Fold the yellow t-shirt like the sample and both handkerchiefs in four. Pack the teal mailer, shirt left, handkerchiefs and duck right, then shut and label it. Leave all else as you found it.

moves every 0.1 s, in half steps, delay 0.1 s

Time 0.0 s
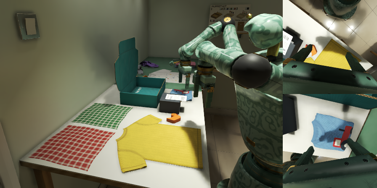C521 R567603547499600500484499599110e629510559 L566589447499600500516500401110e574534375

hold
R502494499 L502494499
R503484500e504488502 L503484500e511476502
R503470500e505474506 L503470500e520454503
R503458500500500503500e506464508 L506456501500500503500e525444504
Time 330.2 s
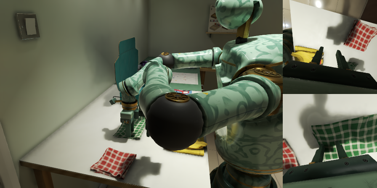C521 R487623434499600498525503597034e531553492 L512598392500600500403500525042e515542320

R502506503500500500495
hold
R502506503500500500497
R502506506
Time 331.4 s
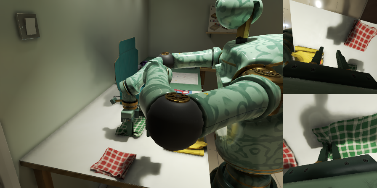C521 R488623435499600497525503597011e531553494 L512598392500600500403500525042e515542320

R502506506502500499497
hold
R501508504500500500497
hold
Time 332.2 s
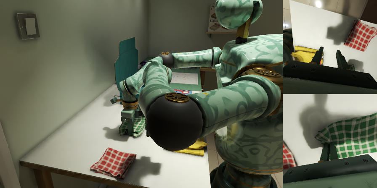C521 R488623436499600497525503597002e531553494 L512598392500600500403500525042e515542320

R501508502
hold
hold
R501506502
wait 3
R501508502
hold
hold
R501502502
R501494504
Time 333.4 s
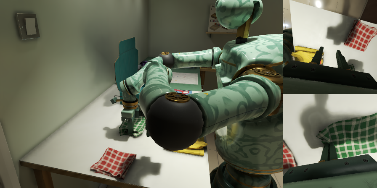C521 R488622436499600497525503597002e531553494 L512598392500600500403500525042e515542320

R501488504
R502480503498500501500
R501478502
R501480502498500501500
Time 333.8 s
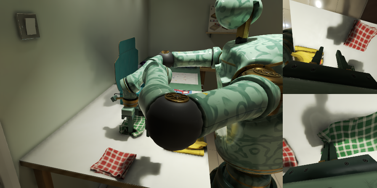C521 R488619437499600497525503597002e531550496 L512598392500600500403500525042e515542320

R501484502497500500500
R501488502
hold
hold
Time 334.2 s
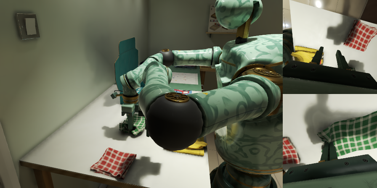C521 R488617437499600495525505597002e531549497 L512598392500600500403500525042e515542320

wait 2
R503496500
R503494500498500501500
R501488502496500501500
R501484502494500502500
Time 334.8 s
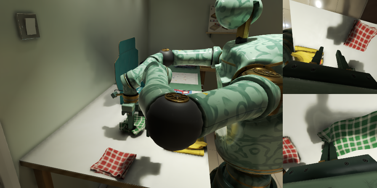C521 R488616437498600494525506597002e531549498 L512598392500600500403500525042e515542320

R502478506491500502500
R504476509490500503500
R506474515487500502500
R506474521487500502500
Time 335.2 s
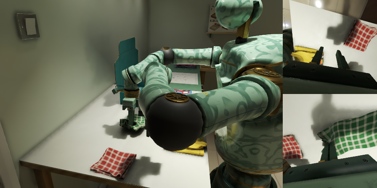C521 R489611439496599487525514596002e533547505 L512598392500600500403500525042e515542320

R508476527487500502500
R510478530487500502500
R512484533487500502500
R513490538487500502500
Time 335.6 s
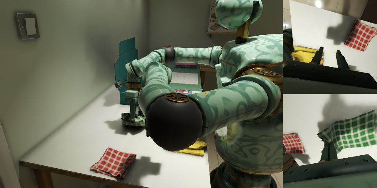C521 R491606446493597477524524594002e537547516 L512598392500600500403500525042e515542320

R513494540487500502500
R511498542487500502500
R513504540487500502500
R512506539487500502500
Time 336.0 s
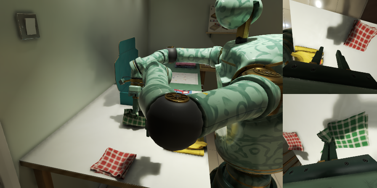C521 R493606454491595469524533592002e544551527 L512598392500600500403500525042e515542320

R509506526
hold
R502500499
hold
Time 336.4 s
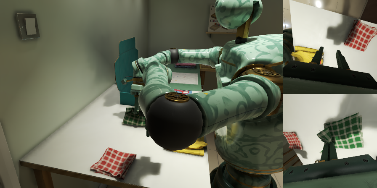C521 R494607458491593465524536590002e547552531 L512598392500600500403500525042e515542320

hold
hold
R504506515494498502500
R507514530487498502500
R510520537484500502500
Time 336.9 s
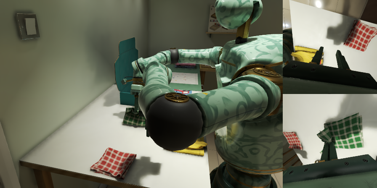C521 R494608459490592463522538590002e550555535 L512598392500600500403500525042e515542320

R510524533485500504500
R510528527488500504500
R510530523487500502500
R506528518487500502500
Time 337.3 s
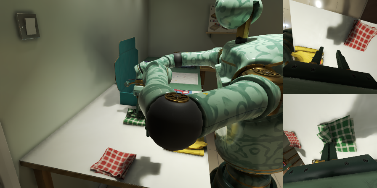C521 R496614467488587453521549585002e557561541 L512598392500600500403500525042e515542320

R504528512488500504500
R502522506491500504500
R502518503494500502500
R501512502496502501500
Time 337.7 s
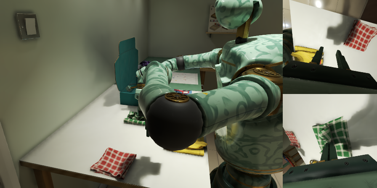C521 R496619469486584447520554581002e561566542 L512598392500600500403500525042e515542320

R501506502496500501500
R502502499
hold
R500500500
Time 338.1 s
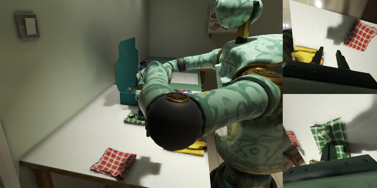C521 R496620469486583445520556580002e562567543 L512598392500600500403500525042e515542320

hold
hold
hold
R502498499502500499515
R502498499502500499505
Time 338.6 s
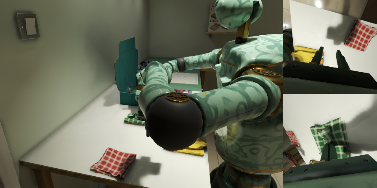C521 R496620469486583445520556580016e561567543 L512598392500600500403500525042e515542320

R501502502504500499496
R501502502504502499500
R501498502506502498505
R503494500509500498500
